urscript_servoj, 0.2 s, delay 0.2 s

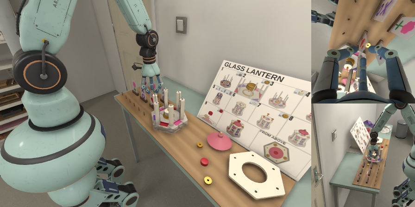R joints -5 22 125 -2 25 7, 376 34 131, 0 0 -100, 100 0 0, 31, tips 0 -23 147, 20 12 147, -20 12 147. Torso joints 285. Base. Camera 28 -536 513, 44 69 -58, 81 -58 -7
servoj([-0.0876, 0.3926, 2.1826, -0.0295, 0.4394, 0.1145])
rq_move(200)
set_thumb([0.000, -0.023, 0.147])
set_index([0.020, 0.012, 0.147])
set_middle([-0.020, 0.012, 0.147])
set_torso([0.285])
set_base([0.000, 0.000, 0.0000])

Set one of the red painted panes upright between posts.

servoj([-0.0920, 0.4446, 2.1904, -0.0354, 0.3795, 0.1248])
rq_move(220)
set_thumb([0.000, -0.018, 0.147])
set_index([0.015, 0.009, 0.147])
set_middle([-0.015, 0.009, 0.147])
